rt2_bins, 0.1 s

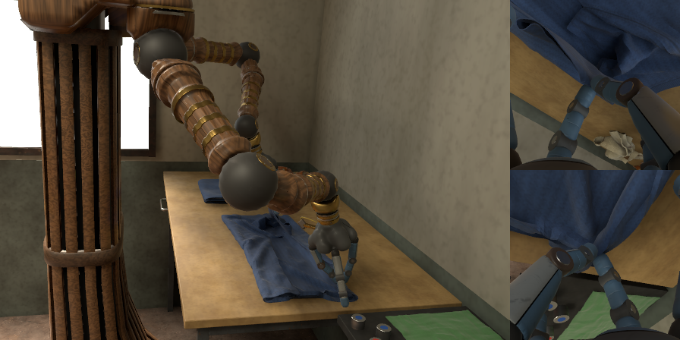R 586 -320 859, 30 1 -95, 91 -30 28, 0, tips 0 -9 181, 115 0 177, 0 10 182, -116 0 177. L 496 140 931, 34 0 -94, -94 0 -34, 0, tips 0 6 180, 116 0 177, 1 -12 182, -115 0 177. Base. Camera 21 -1439 1484, 25 93 -26, 97 -24 7

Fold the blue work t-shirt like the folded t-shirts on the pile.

0 127 128 127 128 128 128 255 128 128 128 128 128 128 128 128 128 128 128 128 124 128 124 127 125 128 255 128 128 128 128 128 128 128 128 128 128 128 128 128 128 128
